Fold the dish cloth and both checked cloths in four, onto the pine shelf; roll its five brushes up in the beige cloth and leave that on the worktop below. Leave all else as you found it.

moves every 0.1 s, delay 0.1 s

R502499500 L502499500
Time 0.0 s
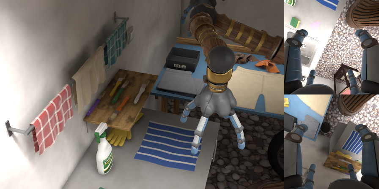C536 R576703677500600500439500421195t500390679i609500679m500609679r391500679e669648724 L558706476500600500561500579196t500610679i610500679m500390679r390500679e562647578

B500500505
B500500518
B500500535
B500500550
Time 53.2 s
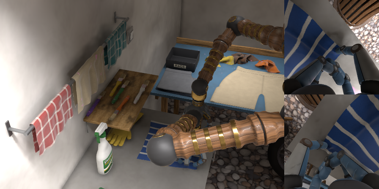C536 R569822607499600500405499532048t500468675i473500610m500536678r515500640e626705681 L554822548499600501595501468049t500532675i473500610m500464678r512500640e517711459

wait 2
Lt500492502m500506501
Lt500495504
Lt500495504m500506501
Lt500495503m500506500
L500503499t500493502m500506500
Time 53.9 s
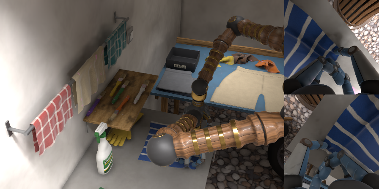C536 R569822607499600500405499532048t500468675i473500610m500536678r515500640e626706681 L554822548499600501595501468037t500525678i473500610m500469679r512500640e517711459

Lt500491500m500506500
Lt500488497m500506500
Lt500486495m500506500
Lt500488495m500506500
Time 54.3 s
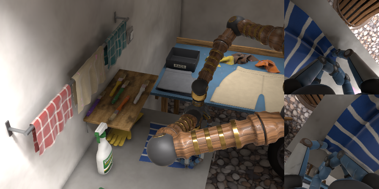C536 R569822607499600500405499532048t500468675i473500610m500536678r515500640e626706681 L554822548500600500595500468017t500513678i473500610m500476678r512500640e517711459

Lm500506500
Lm500506499
Lm500506499
Lm500506499
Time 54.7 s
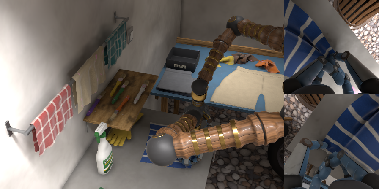C536 R569822607499600500405499532048t500468675i473500610m500535678r515500640e626706681 L554822548499600500595501468000t500503674i473500610m500484677r512500640e517711459

Rt500509502m500494501 Lm500506499
Rt500505505 Lm500506499
Rt500505504m500494501 Lm500506499
Rt500505503m500494500 Lm500507499
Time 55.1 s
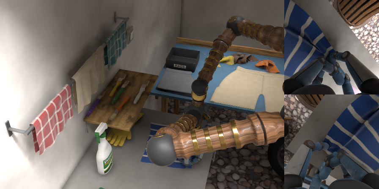C536 R569822607499600500405499532038t500473677i473500610m500531678r515500640e626706681 L554822548499600501595501468000t500504675i473500610m500485678r512500640e517711459

Rt500507502m500494500 Lm500507498
Rt500510500m500494500 Lm500509497
Rt500512497m500494500
Rt500515494m500494500
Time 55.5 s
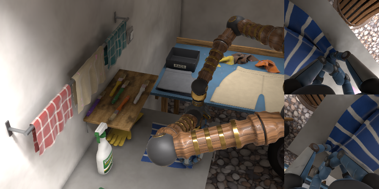C536 R569822607500600500405500532022t500483679i473500610m500525679r515500640e626705681 L554822548499600501595501468000t500506675i473500610m500487679r512500640e517711459

Rm500494500
Rm500494500
Rm500494500
R502501499m500494499
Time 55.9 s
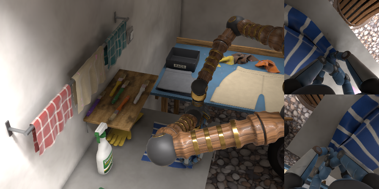C536 R569822607500600500405500532000t500497674i473500610m500516677r515500640e626706681 L554822548499600501595501468000t500506676i473500610m500488679r512500640e517711459

Rm500494499
Rm500494499
Rm500494499
R502499499m500493498 L502501498
R502497499m500492497 L502498498
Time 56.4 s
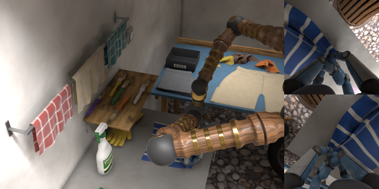C536 R569822607500600500405500532000t500495675i473500610m500513679r515500640e626705681 L554822548499600501595501468000t500506676i473500610m500487679r512500640e517711459

R502494499 L502494498
R502490498 L502491498500500499500
R502488498 L502489498
R502488498 L502488499
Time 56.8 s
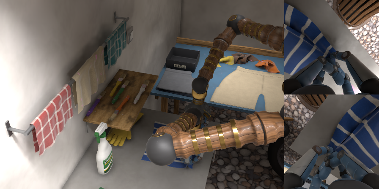C536 R570819607500600500405500532000t500494676i473500610m500513679r515500640e626704682 L554819547500600500595500468000t500506676i473500610m500487680r512500640e517710458

R502488498 L502487499
R502487498500501500500 L501487498e498490501
R502487499 L501487498
R502487499 L502487499
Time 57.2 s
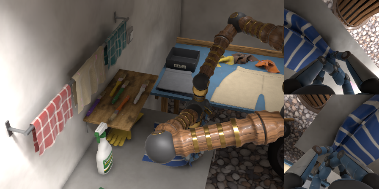C536 R570814607500600500405500532000t500494676i473500610m500513679r515500640e627701683 L555814547500600500595500468000t500506676i473500610m500487680r512500640e516706458

R502487498e498490501 L502488499499500499500
R502488498e498490501 L502488498
R501489498 L502489498
R501490498 L501490499
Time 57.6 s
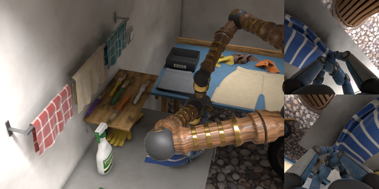C536 R571808607500600500405500533000t500494676i473500610m500513679r515500640e628697684 L555808547501600499595499468000t500506676i473500610m500487680r512500640e516703458

R502492498 L501492499
R502494499 L501494498
R501496499
L501499499
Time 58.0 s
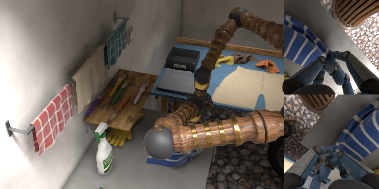C536 R571805607500600500405500533000t500494676i473500610m500513679r515500640e628695684 L555805547501600499595499468000t500506676i473500610m500487680r512500640e515701457

hold
hold
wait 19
R498498499 L499499499
R495497500 L497498499
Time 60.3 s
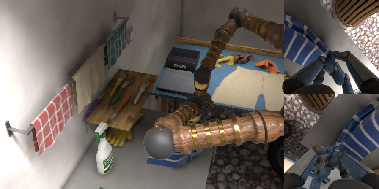C536 R571805607500600500405500533000t500494676i473500610m500513679r515500640e628695684 L555805547501600499595499468000t500506676i473500610m500487680r512500640e515701457

R493496500500499500500 L495498499
R492495500 L494498500500499500500
R492496500500499500500 L494498500
R491496500 L494498500500499500500
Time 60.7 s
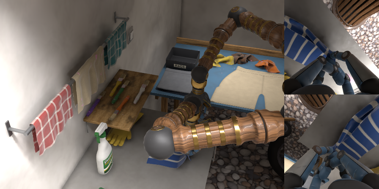C536 R568803607500600500405500532000t500494676i473500610m500513679r515500640e627694684 L553804548501600499595499469000t500506676i473500610m500487680r512500640e515701457

R489496500500499500500 L493498500
R489496500e490495497 L492498500501499500500e500496499
R489496501500499500500 L491499500
R488497501500498500500 L491499500500499500500
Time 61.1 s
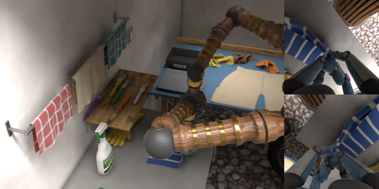C536 R563802608500600500405501530000t500494676i473500610m500513679r515500640e624692683 L549804548501600500595499470000t500506676i473500610m500487680r512500640e515699456

R487498500 L491499501500498500500
R486498501500499501500 L490499501
R486498502 L489500500500499501500
R486499502500499500500 L489500500500498501500
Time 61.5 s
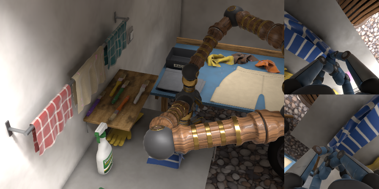C536 R556801609500600499404500528000t500494676i473500610m500513679r515500640e621692682 L544804549501600500596499472000t500506676i473500610m500487680r512500640e515699455

R486501501500498500500 L489500501
R485502501e488501494 L489501501500499500500
R484503502501498501500 L489503501500499500500
R484503502 L488504501500498500500
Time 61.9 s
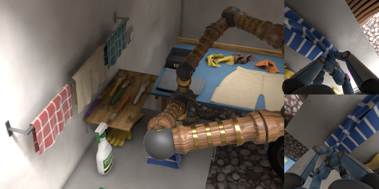C536 R549802610500600499403501526000t500494676i473500610m500513679r515500640e617692680 L539804550501600499596499474000t500506676i473500610m500487680r512500640e515699455

R485505501500499500500 L489504501e500502501
R486505502500499500500 L489504501501499501500e500500502
R486505502500498501500 L489505501501498501500
R487505502 L490505501
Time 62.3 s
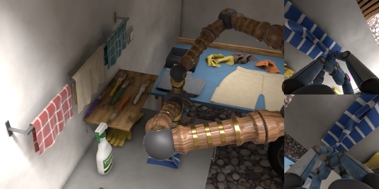C536 R543804611501600499403501524000t500494676i473500610m500513679r515500640e613694678 L534806551501600500597499476000t500506676i473500610m500487680r512500640e515700455

R489506501 L491505500500499500500
R490506501 L492505500
R490507501 L493506501
R491508501e489504493 L494507501
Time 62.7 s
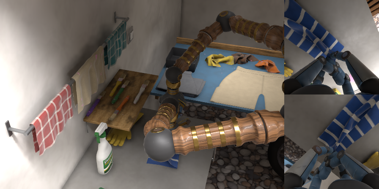C536 R537808613500600499403500523000t500494676i473500610m500513679r515500640e610696676 L529809552501600500597499478000t500506676i473500610m500487680r512500640e516701455

R492509501e489503493 L494508500
R493508501e492507494 L495507500
R494508501500499500500e493510494 L495507500
R495508500 L496507500
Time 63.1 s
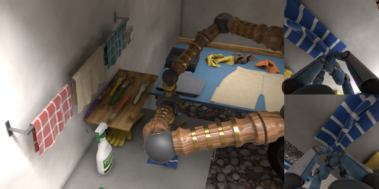C536 R533812614500600499403500523000t500494676i473500610m500513679r515500640e607698674 L526813552501600500597499477000t500506676i473500610m500487680r512500640e516703456

R496508500 L497506500
R496507500 L497506500
R497506500 L498505500
R498505500 L498504500
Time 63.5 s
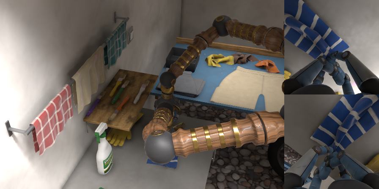C536 R531815614500600499402501522000t500494676i473500610m500513679r515500640e606701672 L525816553501600500597499478000t500506676i473500610m500487680r512500640e516705457

R499503500 L499502499
R500500499
hold
hold
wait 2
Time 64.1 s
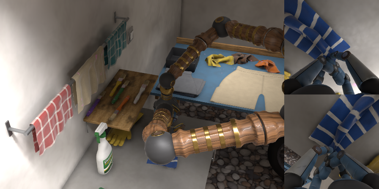C536 R530817614500600499402500522000t500494676i473500610m500513679r515500640e605702672 L524817553501600500597499477000t500506676i473500610m500487680r512500640e516706457

hold
Lt500511503m500494501
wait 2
Lt500505500m500494500
Lt500501499m500494500
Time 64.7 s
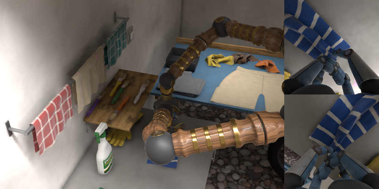C536 R530817614500600499402500522000t500494676i473500610m500513679r515500640e605702672 L524817553501600500597499478015t500517679i473500610m500482680r512500640e516706457

Lt500500498m500494500
Lt500497497m500494500
Lm500494500
Lm500494500
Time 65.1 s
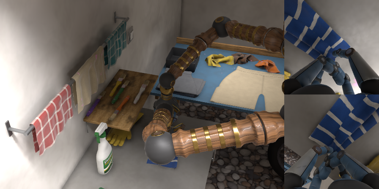C536 R530817614500600499402500522000t500494676i473500610m500513679r515500640e605702672 L524817553501600500597499478021t500516676i473500610m500476680r512500640e516706457

Lm500494499
Lm500494499
Lm500494499
Rt500489503m500506501 Lm500494499
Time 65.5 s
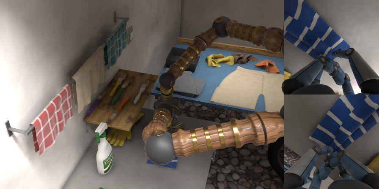C536 R530817614500600499402500522000t500494676i473500610m500513679r515500640e605702672 L524817553501600500597499478025t500515675i473500610m500470679r512500640e516706457

Lm500493499
Rt500489503 Lm500492500
Rt500495500m500506500 Lm500493501
Rt500499499m500506500 Lm500495501
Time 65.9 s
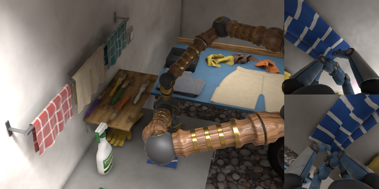C536 R530817614500600499402500522015t500483678i473500610m500518680r515500640e605702672 L524817553501600500597499478034t500515675i473500610m500461678r512500640e516706457

Rt500501498m500506500
Rt500503497m500506500
Rm500506500
Rm500506500
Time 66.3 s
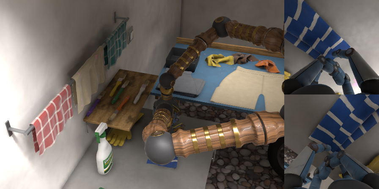C536 R530817614500600499402500522020t500484676i473500610m500524679r515500640e605702672 L524817553501600500597499478037t500515675i473500610m500458679r512500640e516706457

Rm500506500
Rm500506499
Rm500506499
Rm500506499
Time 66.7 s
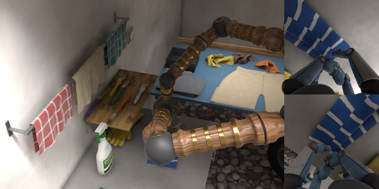C536 R530817614500600499402500522026t500485675i473500610m500531679r515500640e605702672 L524817553501600500597499478037t500515675i473500610m500458679r512500640e516706457

Rm500507500 Lm500506501
Rm500508501
Rm500507501 Lm500506501
Lm500506501
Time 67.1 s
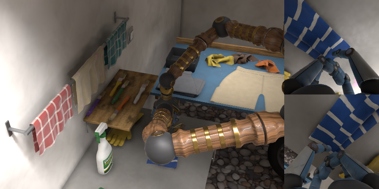C536 R530817614500600499402500522034t500485675i473500610m500539679r515500640e605702672 L524817553501600500597499478033t500515675i473500610m500462680r512500640e516706457

Lm500506500
Lm500506500
Lm500506500
Lm500506500
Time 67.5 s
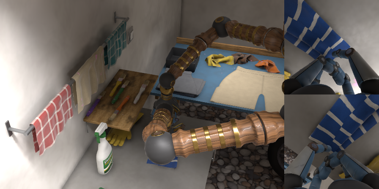C536 R530817614500600499402500522037t500485675i473500610m500542679r515500640e605702672 L524817553501600500597499478027t500515675i473500610m500469680r512500640e516706457

Lm500506500
Lm500506500
Lm500506500
Lm500506500
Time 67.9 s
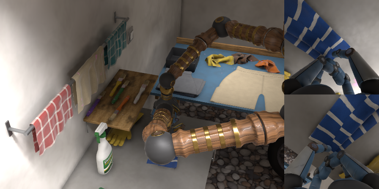C536 R530817614500600499402500522037t500485675i473500610m500542679r515500640e605702672 L524817553501600500597499478020t500515675i473500610m500475681r512500640e516706457

Lm500506500
Rm500494501 Lm500506499
Lm500507499
Lm500507498
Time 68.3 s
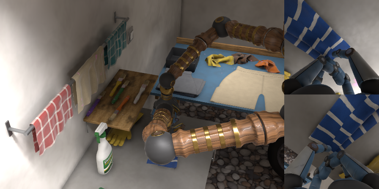C536 R530817614500600499402500522035t500485675i473500610m500540680r515500640e605702672 L524817553501600500597499478013t500515675i473500610m500482680r512500640e516706457

Rm500494501
Rm500494501
Rm500494501
Rm500494500
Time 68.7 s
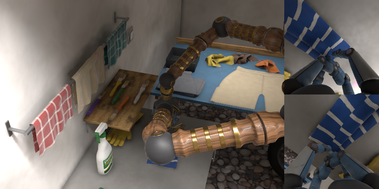C536 R530817614500600499402500522029t500485675i473500610m500534681r515500640e605702672 L524817553501600500597499478008t500515675i473500610m500487679r512500640e516706457

Rm500494500
Rm500494500
Rm500494500
Rm500494500
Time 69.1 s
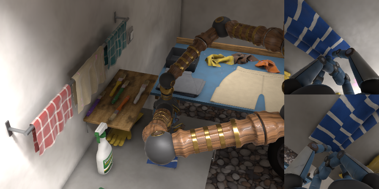C536 R530817614500600499402500522022t500485675i473500610m500527681r515500640e605702672 L524817553501600500597499478008t500515675i473500610m500488679r512500640e516706457

Rm500494500
Rm500494500
R501500499m500492498 L502500500e499497504
R504501497m500491497 L504502502e500501506
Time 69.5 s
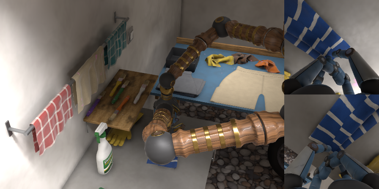C536 R530817614500600499402500522015t500485675i473500610m500520682r515500640e605702672 L524817553501600500597499478008t500515675i473500610m500488679r512500640e516706457

R506503495500499500500 L506503503e501506507
R507504495 L507505504e501506507
R508505494500498500500 L507505504
R508504494 L507504504
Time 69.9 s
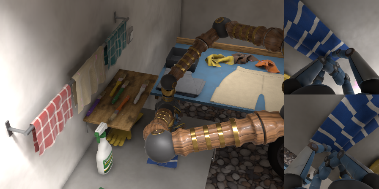C536 R532819613500600499402500521008t500485675i473500610m500513679r515500640e606703672 L526819555501600500597499478008t500515675i473500610m500488679r512500640e516707459

R507504495500499500500 L506504504
L504502502
L502501500
R501499499
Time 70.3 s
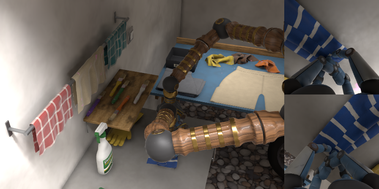C536 R534821611500600499402500519008t500485675i473500610m500513679r515500640e606704672 L528821556501600500597499478008t500515675i473500610m500488679r512500640e517709461

L501499499
hold
L501500499
R501500499
hold
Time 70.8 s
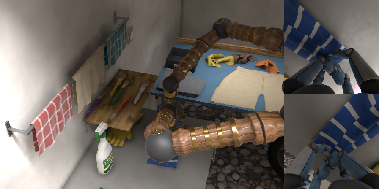C536 R534821611500600499402501519008t500485675i473500610m500513679r515500640e606704672 L528821556501600500597499478008t500515675i473500610m500488679r512500640e517709461

L501500499
hold
R500500499
L501500499
hold
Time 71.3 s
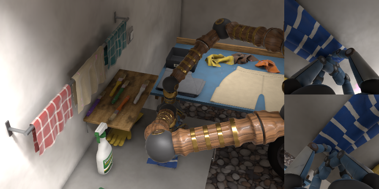C536 R534821611500600499402501519008t500485675i473500610m500513679r515500640e606705672 L528821556501600500597499478008t500515675i473500610m500488679r512500640e517709461

hold
R501500499
hold
hold
hold
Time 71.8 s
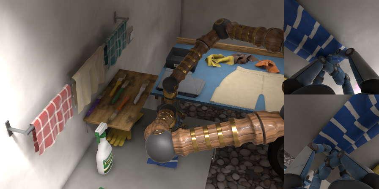C536 R534821611500600499402501519007t500485675i473500610m500512679r515500640e606705672 L528821556501600500597499478008t500515675i473500610m500488679r512500640e517709461

Lm500494500
hold
hold
Lm500494500
Lm500494500
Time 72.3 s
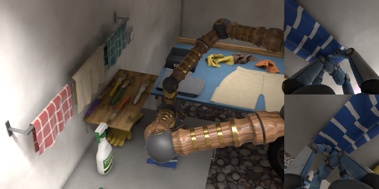C536 R534821611500600499402501519007t500485675i473500610m500512679r515500640e606705672 L528821556501600500597499478012t500515675i473500610m500483678r512500640e517709461

Lm500494500
Lm500492501
Lm500491502
Lm500490503
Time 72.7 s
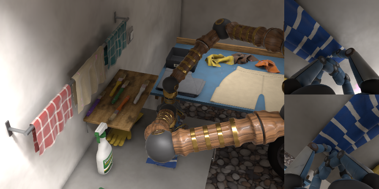C536 R534821611500600499402501519007t500485675i473500610m500512679r515500640e606705672 L528821556501600500597499478019t500515675i473500610m500476678r512500640e517709461

Lm500489503
L500500499m500489503
Lm500489502
Lm500489502
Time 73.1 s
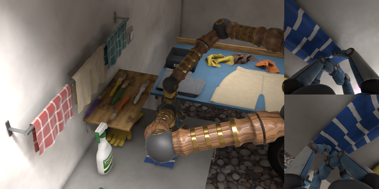C536 R534821611500600499402501519007t500485675i473500610m500512679r515500640e606705672 L528821556501600500597499478027t500515675i473500610m500469680r512500640e517709461

Rm500506501 Lm500489502
Lm500488503
Lm500487503
Rm500506500 Lm500487502
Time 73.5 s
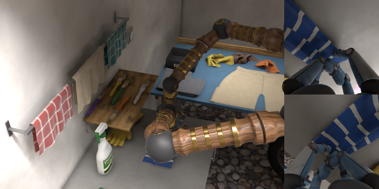C536 R534821611500600499402501519011t500485675i473500610m500516679r515500640e606705672 L528821557500600500597500478035t500515675i473500610m500461681r512500640e517709461

Rm500506500 Lm500487502
Rm500506500 Lm500487502
Rm500506500 Lm500487502
Rm500506500 Lm500487502
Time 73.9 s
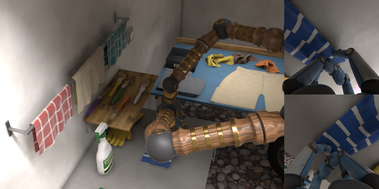C536 R534821611500600499402501519016t500485675i473500610m500521679r515500640e606705672 L528821557500600500597500478043t500515675i473500610m500452681r512500640e517709461

Rm500506500 Lm500487502
Rm500507501 Lm500487501
Rm500508501 Lm500487501
Rm500509502 Lm500487501
